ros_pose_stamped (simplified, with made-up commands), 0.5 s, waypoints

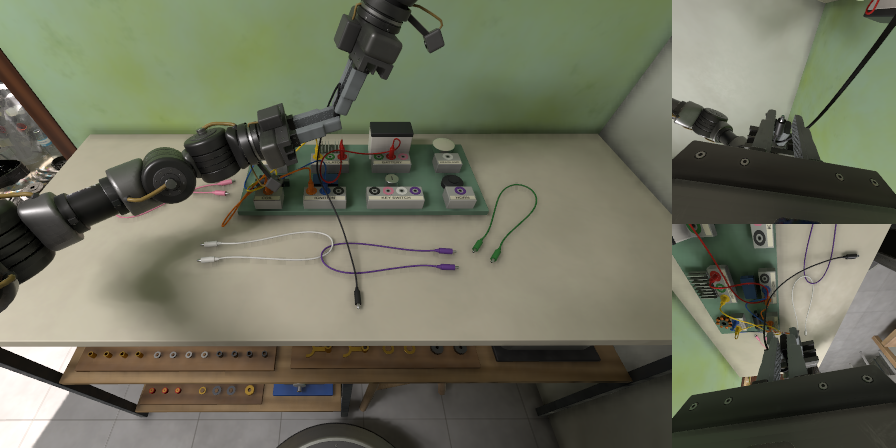R 600 -7 272, -8 38 -92, -98 -21 -1, 11. L 599 9 244, 20 -96 21, 98 21 0, 24. Base. Camera 127 0 535, 64 0 -77, 0 -100 0
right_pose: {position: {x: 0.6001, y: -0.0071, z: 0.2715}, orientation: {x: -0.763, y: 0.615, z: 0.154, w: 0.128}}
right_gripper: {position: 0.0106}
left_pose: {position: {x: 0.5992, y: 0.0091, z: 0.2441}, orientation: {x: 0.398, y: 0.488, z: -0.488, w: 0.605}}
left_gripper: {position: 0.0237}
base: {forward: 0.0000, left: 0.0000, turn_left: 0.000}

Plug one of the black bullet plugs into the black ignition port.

right_pose: {position: {x: 0.6078, y: -0.0178, z: 0.2543}, orientation: {x: -0.764, y: 0.613, z: 0.153, w: 0.126}}
right_gripper: {position: 0.0000}
left_pose: {position: {x: 0.5870, y: 0.0481, z: 0.2339}, orientation: {x: 0.415, y: 0.493, z: -0.469, w: 0.603}}
left_gripper: {position: 0.0267}
base: {forward: 0.0001, left: 0.0000, turn_left: 0.000}
